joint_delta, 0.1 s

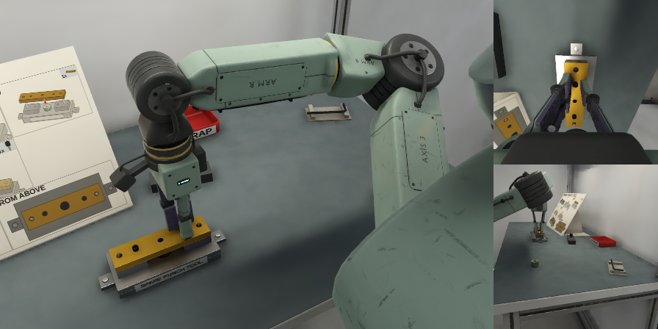R joints 49 112 -68 121 -59 97 -5, 570 116 70, 0 -1 -100, -99 12 0, 16. Torso joints 572. Base. Camera 113 305 587, 63 -44 -64, -58 -81 -2

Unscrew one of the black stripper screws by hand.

R499499500500499500498484
